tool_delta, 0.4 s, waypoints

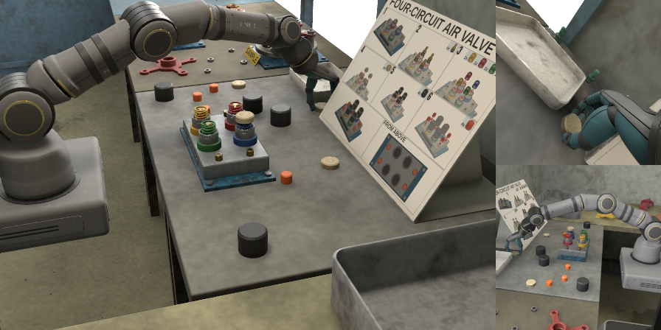R 164 550 1262, 0 100 -1, 96 1 27, 30, tips 13 16 104, 20 59 105, 5 58 105. Base. Camera 562, -1 49 87, 100 2 0

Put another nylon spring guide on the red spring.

R494487459500500504485t501511498i499495499m500494498 B500500500
